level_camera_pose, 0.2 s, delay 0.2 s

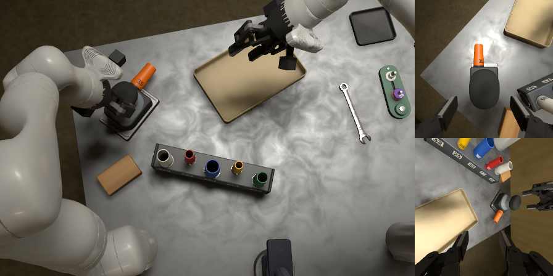R 89 870 379, -60 78 -17, -78 -62 -7, 53. L -211 927 292, 15 97 21, 80 0 -60, 85. Camera 1092, 0 98 21, 100 0 0
R522718345440578483422438493053 L447732323515597521580500440085

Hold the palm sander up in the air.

L449741325
